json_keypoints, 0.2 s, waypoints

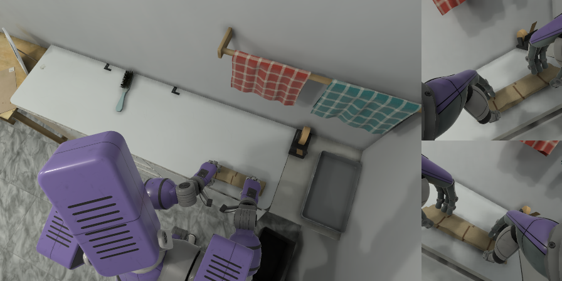R 364 -154 845, 15 14 -98, 99 -1 15, 33, tips 15 23 124, 21 71 125, 4 71 125, -12 71 122. L 366 -16 846, 16 -14 -98, -99 1 -16, 34, tips 15 -22 124, 21 -71 126, 4 -71 125, -13 -71 122. Base. Camera 144 -190 1965, 30 21 -93, 39 -92 -8
{"right": {"points": [346.0, -170.8, 962.9, 338.1, -153.8, 841.5, 390.3, -154.3, 849.4], "thumb": [14.7, 22.9, 124.5], "index": [21.0, 70.7, 125.2], "middle": [4.1, 70.7, 125.2], "ring": [-12.4, 71.4, 121.7]}, "left": {"points": [346.9, 0.9, 963.2, 339.2, -15.7, 841.6, 392.2, -16.1, 850.2], "thumb": [15.1, -22.1, 124.1], "index": [21.3, -70.5, 125.6], "middle": [4.1, -71.1, 125.2], "ring": [-12.6, -71.5, 121.6]}, "base": [0.0, 0.0, 0.000]}

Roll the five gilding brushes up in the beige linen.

{"right": {"points": [351.9, -171.1, 963.9, 330.7, -153.9, 844.1, 383.9, -154.5, 846.4], "thumb": [15.1, 22.3, 124.9], "index": [21.0, 71.0, 125.6], "middle": [4.1, 70.6, 125.2], "ring": [-12.4, 71.2, 121.6]}, "left": {"points": [352.8, 0.6, 964.4, 332.0, -15.8, 844.3, 385.8, -16.2, 847.1]}}
